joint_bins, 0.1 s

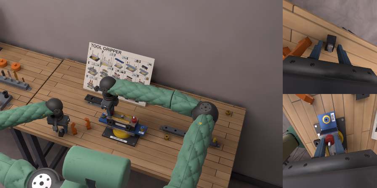R joints 98 5 -94 95 -83 85 0, 655 250 146, 0 0 -100, 100 -1 0, 25. L joints 106 90 -117 129 -97 81 -128, 517 499 25, 0 -1 -100, -20 98 -1, 44. Torso joints 595. Base. Camera -379 -325 1566, 63 24 -74, 36 -93 0

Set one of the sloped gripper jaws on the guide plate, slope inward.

128 128 128 128 128 128 128 0 128 128 128 128 127 129 129 9 128 128 128 128
